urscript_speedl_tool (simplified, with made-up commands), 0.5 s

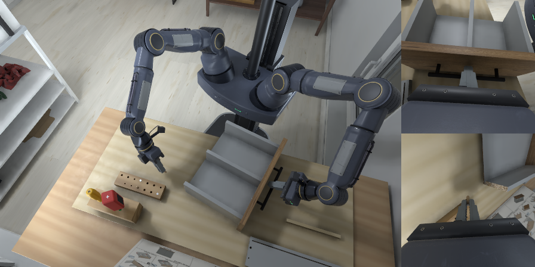R -175 896 360, 35 86 -38, 68 -51 -53, 6. L 260 875 285, -58 72 37, 53 0 85, 0. Base. Camera 988, -1 86 51, 100 2 0

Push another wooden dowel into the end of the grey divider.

right: speedl(in_tool([0.119, 0.004, 0.021, -0.48, 0.18, 0.49]), a=5)
right: rq_move(255)
left: speedl(in_tool([0.000, 0.000, 0.000, 0.00, 0.00, 0.00]), a=5)
left: rq_move(255)
set_base([0.000, 0.000, 0.000])
